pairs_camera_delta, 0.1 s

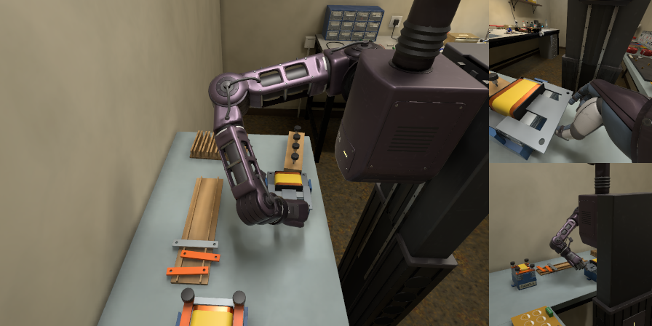R 124 123 736, 2 24 97, 100 4 -3, 30, tips 12 10 105, 12 69 106, 6 36 62, -9 33 55, -18 33 50. Base. Camera 662, 1 -75 -66

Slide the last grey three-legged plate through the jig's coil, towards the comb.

position x=+1 y=-12 z=+14 grip=+1 thumb thumb_x=+0 thumb_y=+0 thumb_z=+0 index index_x=+0 index_y=+0 index_z=+0 middle middle_x=+0 middle_y=+0 middle_z=+0 ring ring_x=+0 ring_y=+0 ring_z=-1 little little_x=+0 little_y=+0 little_z=+0 | base forward=+0 left=+0 turn_left=+0.0
